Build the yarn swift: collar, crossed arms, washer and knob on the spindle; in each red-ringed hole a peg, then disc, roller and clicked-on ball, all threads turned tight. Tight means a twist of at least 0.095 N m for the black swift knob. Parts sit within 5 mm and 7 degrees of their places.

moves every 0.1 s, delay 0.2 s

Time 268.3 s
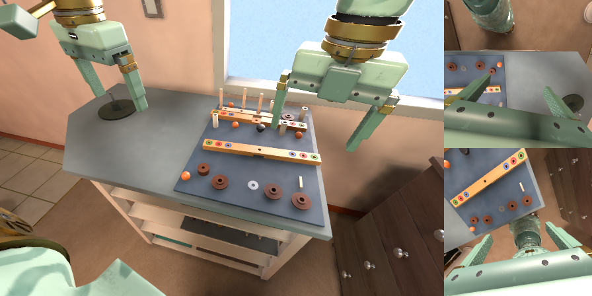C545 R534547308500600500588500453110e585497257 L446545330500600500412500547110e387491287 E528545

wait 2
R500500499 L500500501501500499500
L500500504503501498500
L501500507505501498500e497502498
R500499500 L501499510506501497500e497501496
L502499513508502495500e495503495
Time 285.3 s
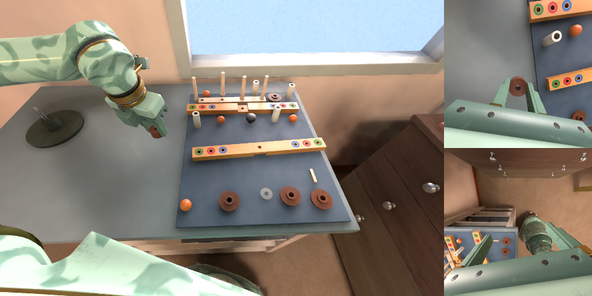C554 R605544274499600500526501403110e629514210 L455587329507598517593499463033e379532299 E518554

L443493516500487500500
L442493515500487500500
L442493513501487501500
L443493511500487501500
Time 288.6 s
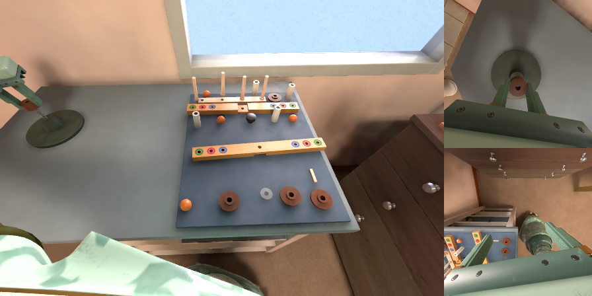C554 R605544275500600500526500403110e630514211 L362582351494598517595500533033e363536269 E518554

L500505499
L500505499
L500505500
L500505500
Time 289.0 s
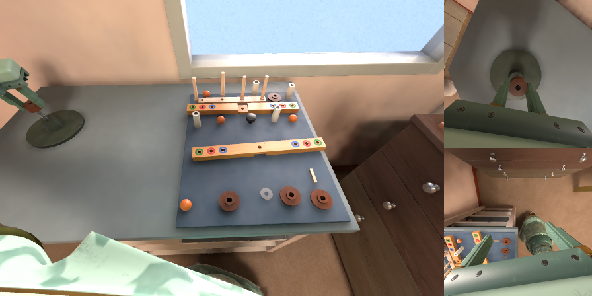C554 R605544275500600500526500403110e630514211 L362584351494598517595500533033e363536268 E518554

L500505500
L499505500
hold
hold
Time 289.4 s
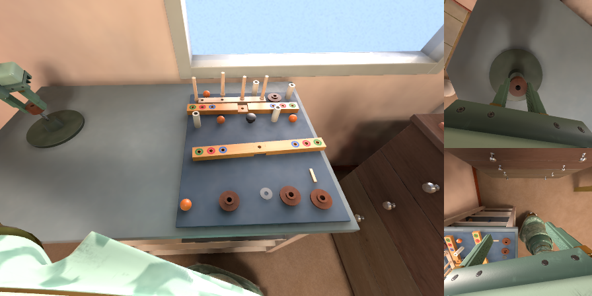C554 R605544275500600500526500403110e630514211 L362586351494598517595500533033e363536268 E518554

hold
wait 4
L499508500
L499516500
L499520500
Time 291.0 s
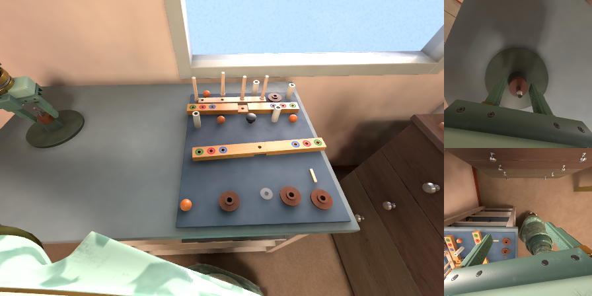C554 R605544275500600500526500403110e630514211 L362595351494598517594500533049e363537268 E518554

L500488500e501502499
L502476500500501500500e501501500
L510462501500504500500e501499502
L519455502500508501500e502496507
L532459504499512501500
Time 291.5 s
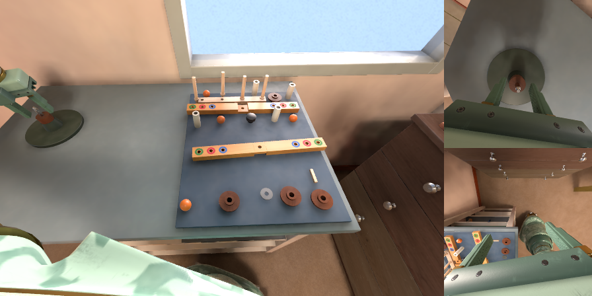C554 R605544274500600500526500403110e630514210 L362589351494598517594500533049e363537268 E518554

L544469506498516501500
L551480507498519501500
L553488507498520501500
L553492506498520501500
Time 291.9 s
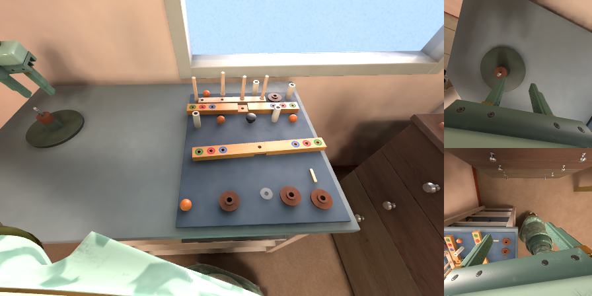C554 R605544274500600500526500403110e630514211 L377572353495598517599502514049e364535272 E518554

L554493506498520501500
L554494507498519501500
L553496507498519501500
L552497506498520501500
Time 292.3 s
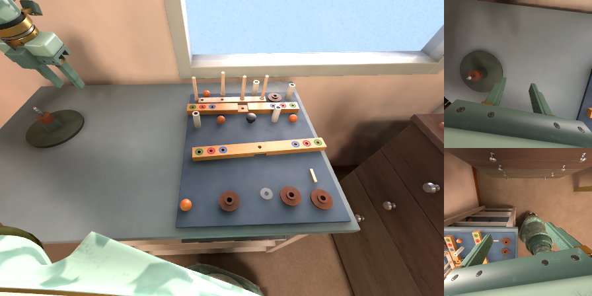C554 R605544274500600500526500403110e630514211 L399569356498599515599504485049e368532282 E518554

L553498506498520501500e518490527
L553499507499519501500
L553500507499519501500
L553502506498520501500
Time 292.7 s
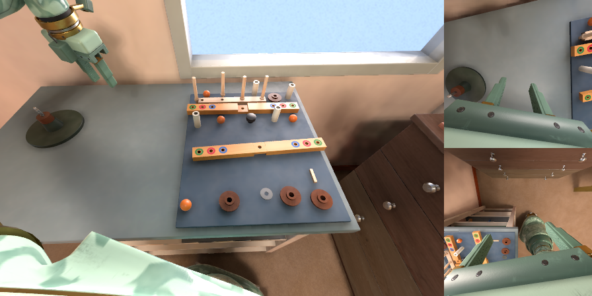C554 R605544274500600500526500403110e630514211 L421569358500599512591506458049e375529294 E518554

L553503506498520501500
L552504506499519500500
L552505506499519500500
L553506507499520501500
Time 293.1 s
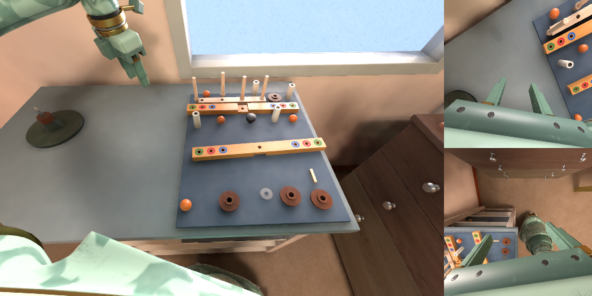C554 R605544275500600500526500403110e630514211 L441570361500600510577506436049e387526306 E518554

L553508507498520501500
L552510506498519501500
L552511506499519501500
L552512507499519501500
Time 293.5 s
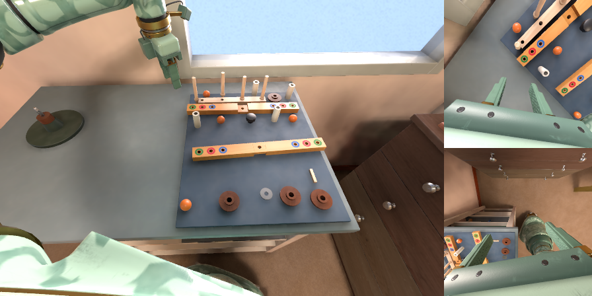C554 R605544275500600500526500403110e629514211 L463572363501600506556505417049e403525317 E518554

L552513507499519500500
L552514507499520500500
L551516507499520501500
L545525506500517501500
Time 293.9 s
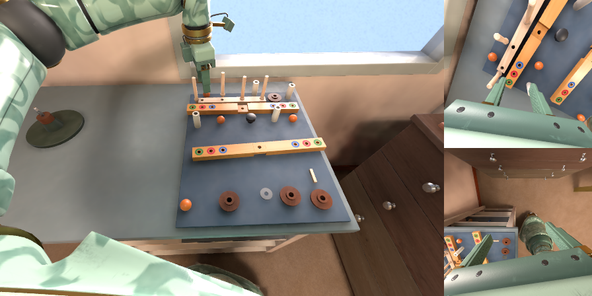C554 R605544275500600500526500403110e629514211 L488579366501600503527502404049e423526325 E518554

L536535505500513500500
L521535504500508500500
L508528502
L501516501
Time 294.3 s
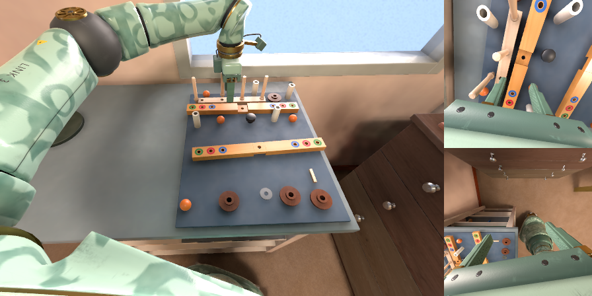C554 R605544275500600500526500403110e629514211 L505590368500600501505501400049e443531327 E518554

hold
hold
hold
hold
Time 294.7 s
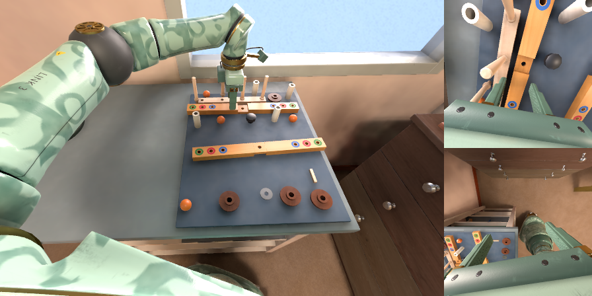C554 R605544275500600500526500403110e630514211 L507596369500600501503501400049e447535326 E518554

L499500500
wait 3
L501503498500502500500
L503507496
L503509495500502501500
L502508496
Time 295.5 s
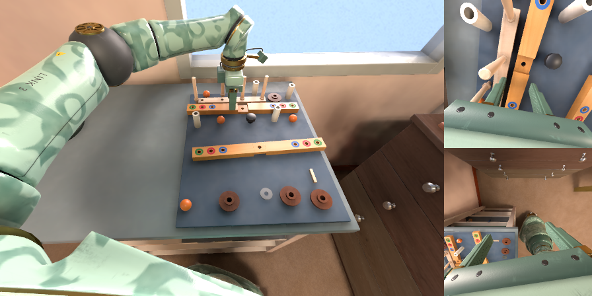C554 R605544275500600500526500403110e630514211 L507597368500600501502501400049e446536326 E518554

L501505497
hold
hold
hold
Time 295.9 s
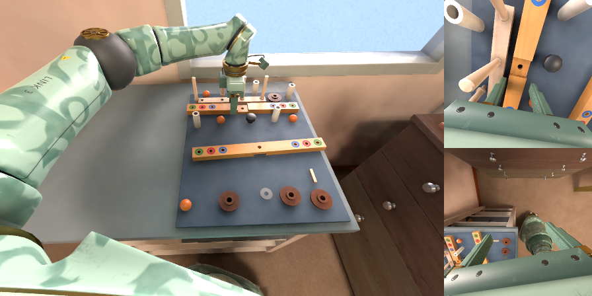C554 R605544275500600500526500403110e629514211 L508600367499600501501501400049e447537326 E518554

hold
L500500498
L500500496
L499500495
L499500497
L499502498
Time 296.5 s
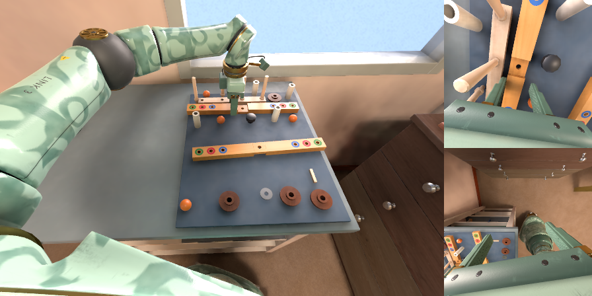C554 R605544275500600500526500403110e629514211 L508600366499600501501501400049e447537326 E518554

L500504499
L500505500
L500505500
L499505500
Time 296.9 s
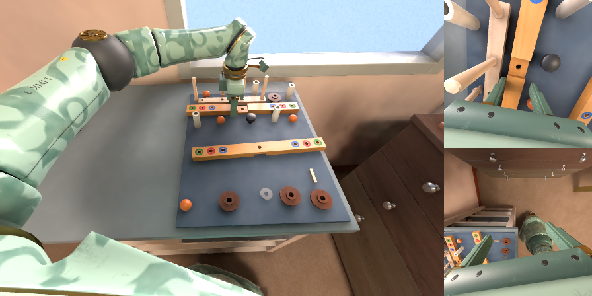C554 R605544275500600500526500403110e629514211 L508601365499600501501501400049e446538326 E518554

L499504500
hold
hold
hold
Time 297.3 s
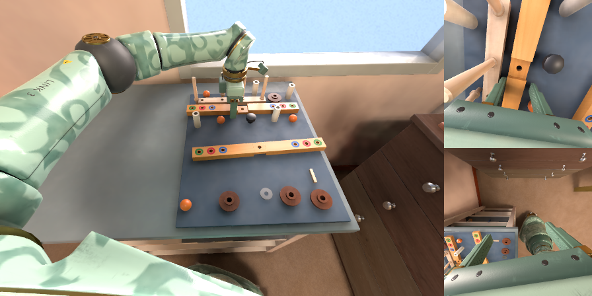C554 R605544275500600500526500403110e630514211 L507603366499600501501501400049e446539326 E518554

L500499500500500500472
L501499500
L501499499
hold
hold
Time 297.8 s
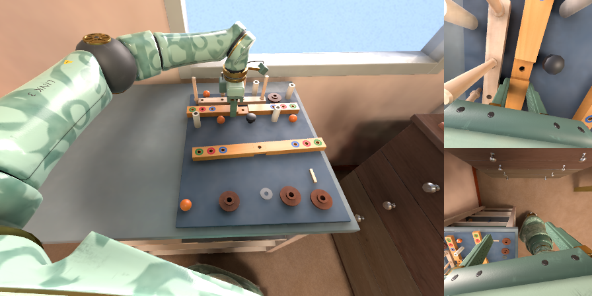C554 R605544275500600500526500403110e630514211 L508603366499600501501501400034e447539326 E518554

hold
L499488499
L498475499
L492459498500499499500
L483452496500497499500
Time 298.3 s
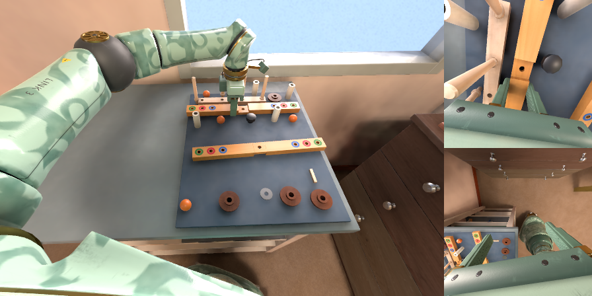C554 R605544274500600500526500403110e629514210 L508600365499600501501501400034e446538326 E518554

L470455493500495500500
L458464491499494500500
L450474490499492500500
L446481489499492500500
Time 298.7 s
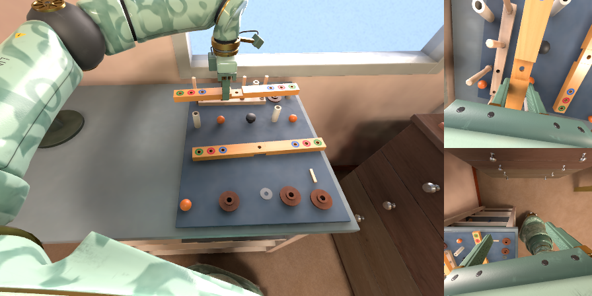C554 R605544275499600500526500403110e629514211 L499583364499600502506502400034e437528327 E518554

L444486489499492500500
L443487489499491500500
L443489489499491500500
L442489488500491500500
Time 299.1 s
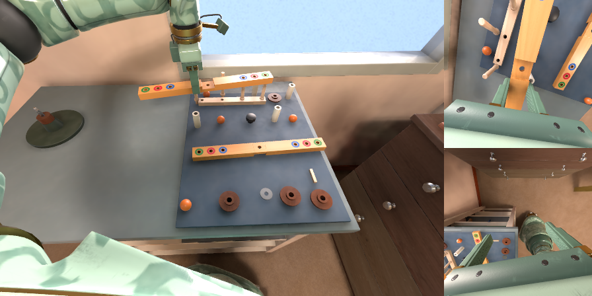C554 R605544274499600500526500403110e629514211 L479576361500600501515501401034e416524323 E518554

L442491488500491500500
L443492489499491501500
L443494489499491501500
L442496489499491500500
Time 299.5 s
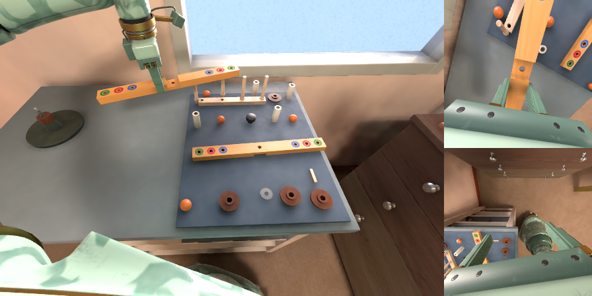C554 R605544275499600500526500403110e630514211 L453571356500600501530501404034e396523313 E518554

L442497489500491500500
L442498489500491500500
L443500488500491500500
L442502489500491500500
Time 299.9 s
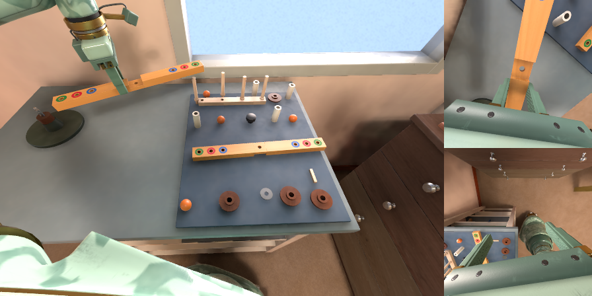C554 R605544275499600500526500403110e630514211 L429570352499600501542501409034e381525300 E518554

L442503489500492501500
L442504489500491501500
L442506489499491500500
L442508489500491500500
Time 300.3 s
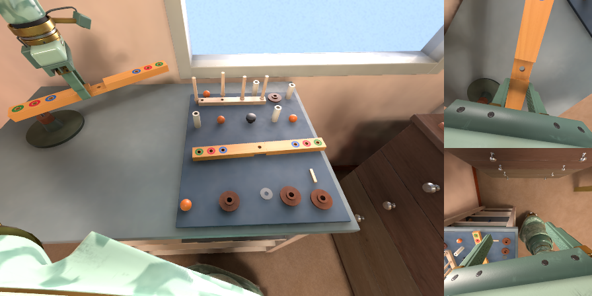C554 R605544275499600500526500403110e630514211 L408570348500600501551501414034e370530287 E518554

L442509489500491500500
L442509489500491501500
L443509489500491501500
L446509489500492501500e496508484
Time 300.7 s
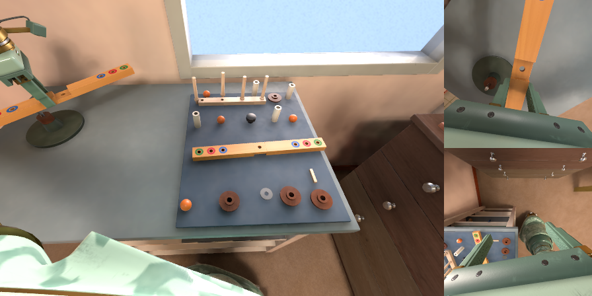C554 R605544275500600500526500403110e630514211 L382574344500600501563500422034e365535275 E518554

L459512492500494501500e498507489
L475513495500496501500e499505493
L489509498e500503497
L496503499
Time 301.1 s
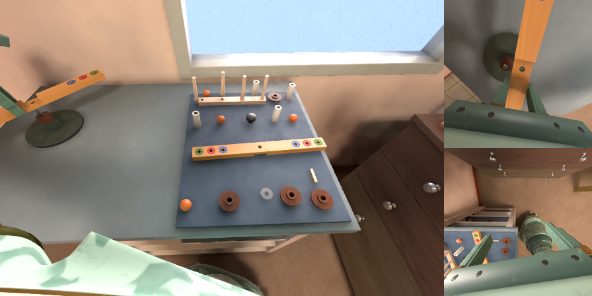C554 R605544274500600500526500403110e630514211 L364577340500600500570500428034e363537268 E518554

hold
hold
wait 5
L494500504
L488501508
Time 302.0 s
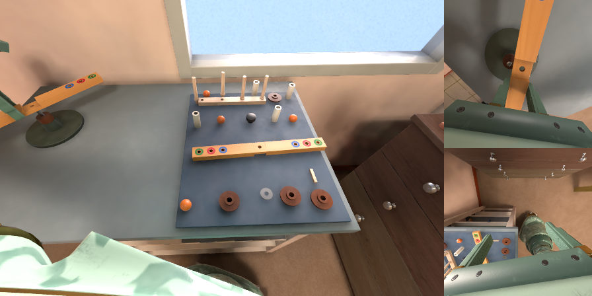C554 R605544274500600500526500403110e630514211 L361580340499600500571501429034e363538268 E518554

L486503509
L489504508501500500500
L494503504
hold
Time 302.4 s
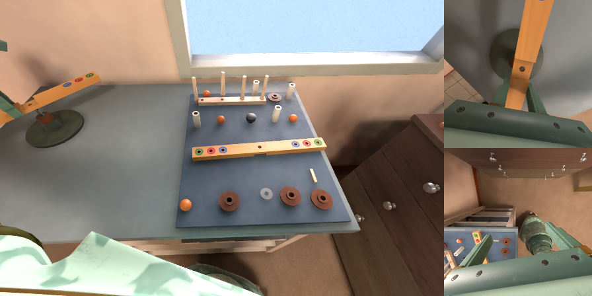C554 R605544274500600500526500403110e630514210 L357581343499600500571501429034e364537270 E518554

L499499499
hold
L500499500
L500501500
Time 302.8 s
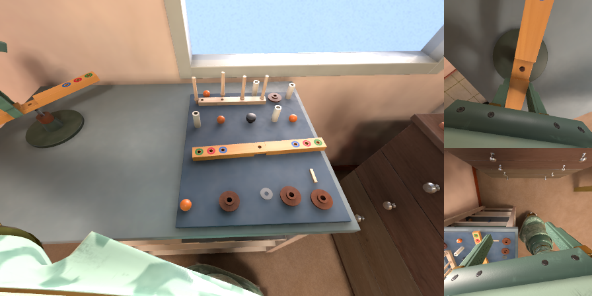C554 R605544274500600500526500403110e630514211 L356582344499600501571501429034e364537271 E518554

L500504500
L500505500
L500505500
L500505500
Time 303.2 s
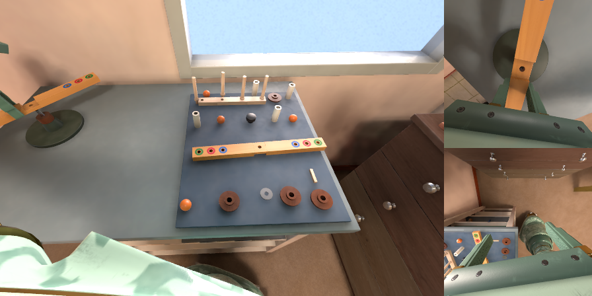C554 R605544274500600500526500403110e630514211 L355583344499600500571501429034e364537271 E518554

L500505499
L500504499
L500503500
hold
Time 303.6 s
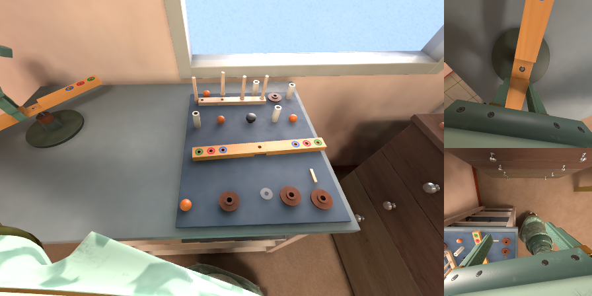C554 R605544274500600500526500403110e630514211 L355585344499600500571501429034e364537271 E518554

hold
L500500500
L500505500
L500511499500499500500
L499510499
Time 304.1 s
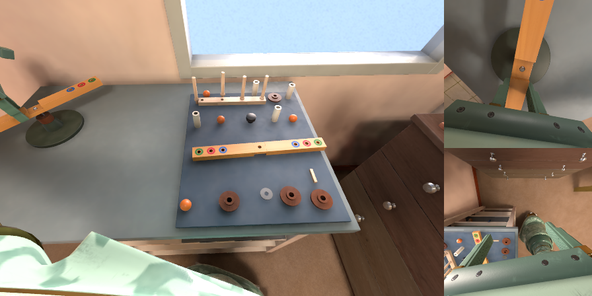C554 R605544274500600500526500403110e630514211 L356586344499600500571501429034e364537271 E518554

L499505500500500500513
L500500500
hold
hold
